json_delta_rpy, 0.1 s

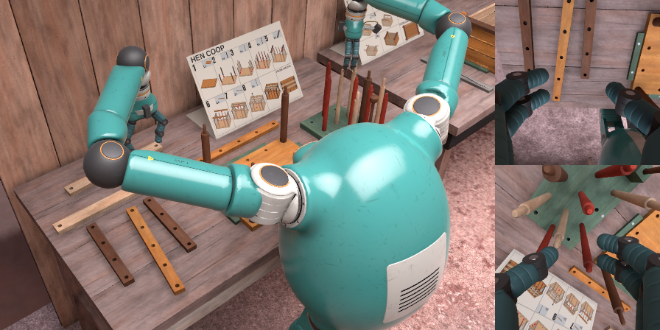R 482 -396 293, 0 3 -100, -79 61 2, 37, tips 0 -28 146, 12 27 146, -12 27 147. L 415 343 324, 0 1 -100, 9 -100 -1, 56, tips 0 37 146, 12 -36 147, -12 -36 147. Base. Camera -633 702 1179, 64 -41 -65, -54 -84 -1

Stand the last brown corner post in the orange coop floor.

{"right": {"position": {"x": -6.4, "y": -19.3, "z": -6.3}, "rotation": {"roll": -0.2, "pitch": -0.1, "yaw": 0.0}}}
